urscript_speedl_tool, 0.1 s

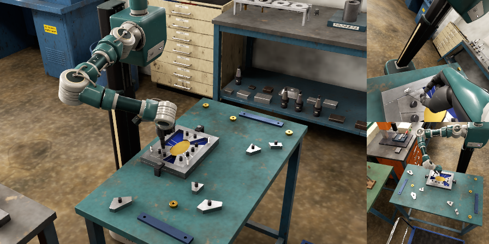R -104 936 1336, 2 100 2, -13 -2 99, 5, tips 16 32 125, 16 59 126, 6 45 63, -10 43 56, -22 42 51. Base. Camera 993, -1 53 85, 100 3 0

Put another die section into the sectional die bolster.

speedl(in_tool([0.068, -0.096, -0.082, 0.03, 0.02, -0.57]), a=5)
rq_move(229)
set_thumb([-0.006, -0.030, -0.001])
set_index([-0.005, 0.037, -0.001])
set_middle([0.000, -0.010, 0.015])
set_ring([0.002, -0.004, 0.024])
set_little([0.003, -0.010, 0.010])
set_base([0.000, 0.000, 0.00])
